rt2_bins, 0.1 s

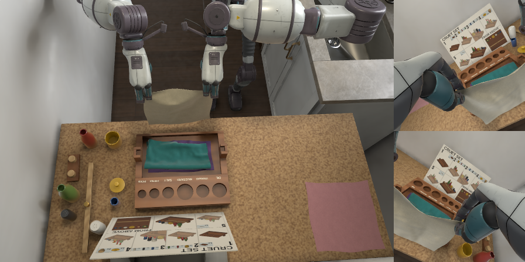R 657 -431 281, 9 2 -100, 99 4 9, 0, tips 21 51 150, 29 69 153, 6 68 152. L 649 -217 287, 10 1 -100, -100 -2 -10, 0, tips 21 -50 152, 29 -67 154, 6 -65 153. Base. Camera 1215 -303 1214, -40 4 -91, 3 100 3

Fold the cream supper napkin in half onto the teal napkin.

0 130 128 121 128 128 128 254 128 128 128 128 128 128 128 128 128 130 128 120 128 128 128 255 128 128 128 128 128 128 128 128 128 128 128 128
